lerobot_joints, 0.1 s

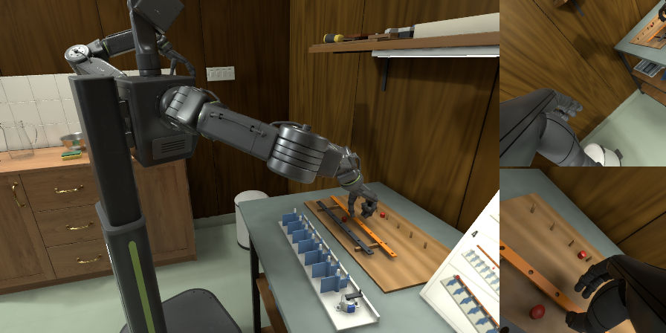R joints 50 78 -74 103 45 -53 65, 481 -434 847, -9 2 -100, 91 -40 -9, 26, tips 13 20 104, 20 58 105, 5 59 105, -8 33 56, -18 33 50. L joints 56 128 -25 125 137 -69 -12, 292 359 1231, 0 0 -100, -90 43 0, 81, tips 13 10 103, 18 -89 104, 3 -90 105, -11 -90 102, -24 -88 86. Torso joints 730. Camera -208 -868 1310, 52 77 -36, 82 -58 -4
{"right_j1.pos": 50.5, "right_j2.pos": 77.9, "right_j3.pos": -73.7, "right_j4.pos": 103.0, "right_j5.pos": 45.4, "right_j6.pos": -52.9, "right_j7.pos": 64.8, "right_grip.pos": 32, "right_thumb_x.pos": 12.8, "right_thumb_y.pos": 20.3, "right_thumb_z.pos": 104.0, "right_index_x.pos": 20.0, "right_index_y.pos": 58.4, "right_index_z.pos": 105.1, "right_middle_x.pos": 4.9, "right_middle_y.pos": 58.5, "right_middle_z.pos": 105.0, "right_ring_x.pos": -8.1, "right_ring_y.pos": 33.5, "right_ring_z.pos": 55.7, "right_little_x.pos": -17.6, "right_little_y.pos": 32.9, "right_little_z.pos": 49.7, "left_j1.pos": 55.6, "left_j2.pos": 128.5, "left_j3.pos": -24.9, "left_j4.pos": 124.9, "left_j5.pos": 136.8, "left_j6.pos": -68.8, "left_j7.pos": -11.7, "left_grip.pos": 100, "left_thumb_x.pos": 12.7, "left_thumb_y.pos": 10.4, "left_thumb_z.pos": 103.3, "left_index_x.pos": 17.7, "left_index_y.pos": -89.1, "left_index_z.pos": 104.2, "left_middle_x.pos": 3.3, "left_middle_y.pos": -89.6, "left_middle_z.pos": 105.2, "left_ring_x.pos": -10.5, "left_ring_y.pos": -90.1, "left_ring_z.pos": 102.1, "left_little_x.pos": -23.7, "left_little_y.pos": -87.9, "left_little_z.pos": 85.7, "t1.pos": 729.9}

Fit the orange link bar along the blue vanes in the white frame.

{"right_j1.pos": 48.3, "right_j2.pos": 79.5, "right_j3.pos": -73.9, "right_j4.pos": 105.9, "right_j5.pos": 37.9, "right_j6.pos": -50.1, "right_j7.pos": 71.6, "right_grip.pos": 32, "right_thumb_x.pos": 13.0, "right_thumb_y.pos": 20.9, "right_thumb_z.pos": 104.1, "right_index_x.pos": 20.0, "right_index_y.pos": 58.1, "right_index_z.pos": 105.0, "right_middle_x.pos": 4.9, "right_middle_y.pos": 58.6, "right_middle_z.pos": 105.0, "right_ring_x.pos": -8.1, "right_ring_y.pos": 34.0, "right_ring_z.pos": 55.4, "right_little_x.pos": -17.4, "right_little_y.pos": 32.8, "right_little_z.pos": 49.7, "left_j1.pos": 55.6, "left_j2.pos": 128.5, "left_j3.pos": -24.9, "left_j4.pos": 124.9, "left_j5.pos": 136.7, "left_j6.pos": -68.8, "left_j7.pos": -11.7, "left_grip.pos": 100, "left_thumb_x.pos": 12.7, "left_thumb_y.pos": 10.4, "left_thumb_z.pos": 103.3, "left_index_x.pos": 17.7, "left_index_y.pos": -89.1, "left_index_z.pos": 104.2, "left_middle_x.pos": 3.3, "left_middle_y.pos": -89.6, "left_middle_z.pos": 105.2, "left_ring_x.pos": -10.5, "left_ring_y.pos": -90.1, "left_ring_z.pos": 102.1, "left_little_x.pos": -23.7, "left_little_y.pos": -87.9, "left_little_z.pos": 85.7, "t1.pos": 729.9}
